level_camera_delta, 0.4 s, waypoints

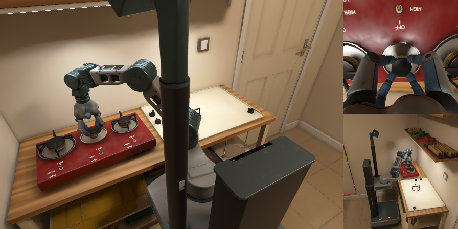R -396 600 761, 0 100 0, -95 0 31, 47, tips 0 -31 156, 35 0 157, 0 35 157, -31 0 156. Base. Camera 711, -2 57 82, 100 3 0

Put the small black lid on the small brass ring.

R500499500500500500505t500497500i503500500m500503500r497500500 B500500500
